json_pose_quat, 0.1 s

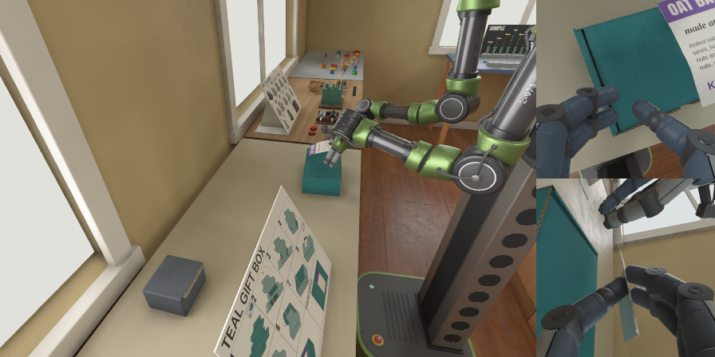R 409 -210 1002, 60 79 -6, 12 -1 99, 0, tips 0 -4 145, 12 7 146, -12 10 147. L 417 -101 994, 27 -26 -93, -41 -90 13, 11, tips 0 15 145, 12 -14 146, -12 -14 146. Base. Camera 460 844 1554, 17 -81 -57, -98 -19 -3
{"right": {"position": [0.409, -0.210, 1.002], "rotation": [0.184, 0.270, 0.678, 0.659], "gripper": 0.000, "thumb": [0.000, -0.004, 0.145], "index": [0.012, 0.007, 0.146], "middle": [-0.012, 0.010, 0.147]}, "left": {"position": [0.417, -0.101, 0.994], "rotation": [0.102, 0.962, -0.194, 0.161], "gripper": 0.011, "thumb": [0.000, 0.015, 0.145], "index": [0.012, -0.014, 0.146], "middle": [-0.012, -0.014, 0.146]}, "base": [0.000, 0.000, 0.000]}

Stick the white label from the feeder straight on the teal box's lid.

{"right": {"position": [0.399, -0.220, 0.993], "rotation": [0.185, 0.256, 0.680, 0.661], "thumb": [0.000, 0.000, 0.143], "index": [0.012, -0.001, 0.142], "middle": [-0.012, 0.005, 0.145]}, "left": {"position": [0.457, -0.129, 0.996], "rotation": [0.166, 0.976, -0.073, 0.120], "gripper": 0.012, "index": [0.012, -0.014, 0.147], "middle": [-0.012, -0.014, 0.147]}}
